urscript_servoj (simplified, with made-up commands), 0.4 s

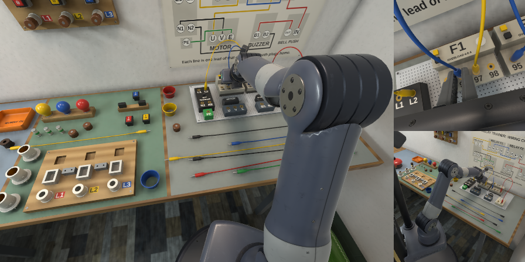R joints -23 38 73 3 28 -5, 656 264 72, 59 29 -75, 44 -90 0, 10. Torso joints 327. Base. Head 20 52. Camera 11 179 545, 58 21 -79, 34 -94 0
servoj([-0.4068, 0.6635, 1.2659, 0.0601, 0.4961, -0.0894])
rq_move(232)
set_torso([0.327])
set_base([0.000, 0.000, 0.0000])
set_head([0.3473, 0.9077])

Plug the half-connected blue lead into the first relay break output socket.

servoj([-0.4075, 0.6827, 1.2805, 0.0646, 0.4669, -0.0937])
rq_move(255)
set_base([0.000, 0.000, -0.0002])
